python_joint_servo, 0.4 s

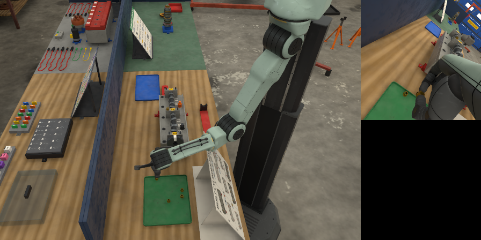R joints 25 21 74 -35 -110 108, 479 -313 133, 1 0 -100, -77 -63 -1, 0, tips 22 42 128, 24 69 130, 8 52 78, -14 50 70. Torso joints 838. Base. Camera 1145 248 1247, -62 -41 -67, -56 83 2
arm.servo_j([0.430, 0.375, 1.292, -0.609, -1.912, 1.889])
arm.gripper.move(0.000)
arm.move_thumb(0.022, 0.042, 0.128)
arm.move_index(0.024, 0.069, 0.130)
arm.move_middle(0.008, 0.052, 0.078)
arm.move_ring(-0.014, 0.050, 0.070)
torso.move(0.838)
base.move(0.000, 0.000, 0.000)

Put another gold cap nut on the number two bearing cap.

arm.servo_j([0.556, 0.273, 1.645, -0.690, -1.944, 1.487])
arm.move_thumb(0.023, 0.049, 0.125)
arm.move_index(0.025, 0.061, 0.127)
arm.move_middle(0.008, 0.053, 0.076)
arm.move_ring(-0.014, 0.051, 0.067)
